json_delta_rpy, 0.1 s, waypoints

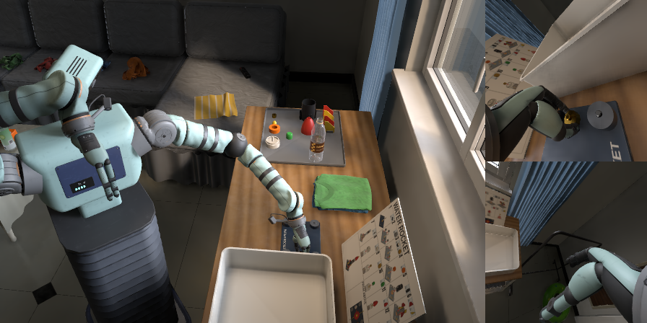R 405 -10 643, 0 0 -100, 100 0 0, 81, tips 13 -10 103, 18 89 104, 3 90 105. L 434 554 27, 0 0 -100, -100 5 0, 11, tips 13 -23 104, 12 -57 106, 6 -37 53. Base. Camera 1138 -107 1242, -66 40 -63, 53 85 -2

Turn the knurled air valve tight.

{"right": {"position": {"x": 0.0, "y": -0.4, "z": -0.1}, "rotation": {"roll": 0.1, "pitch": 0.0, "yaw": 0.0}}, "left": {"position": {"x": -0.2, "y": -0.6, "z": 0.8}, "rotation": {"roll": 0.0, "pitch": 0.3, "yaw": 0.7}, "grip": 0.00, "thumb": {"thumb_x": 1.1, "thumb_y": -8.0, "thumb_z": -2.1}, "index": {"index_x": 2.1, "index_y": 12.8, "index_z": -3.3}, "middle": {"middle_x": 0.0, "middle_y": -0.1, "middle_z": 0.0}}, "base": {"forward": 0.7, "left": -0.6, "turn_left": 0.0}}
